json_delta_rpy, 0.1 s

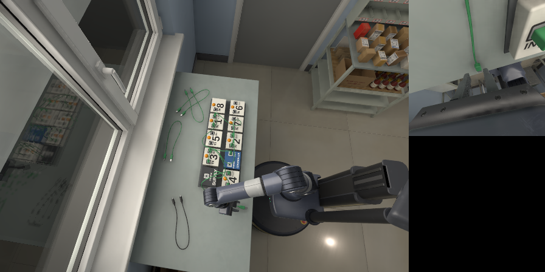R 407 163 830, -61 4 -79, -7 -100 0, 32. Base. Camera 559 245 1935, 5 -38 -93, -99 -13 -1

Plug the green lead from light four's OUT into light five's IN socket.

{"arm": {"position": {"x": -1.4, "y": -0.4, "z": -0.9}}}
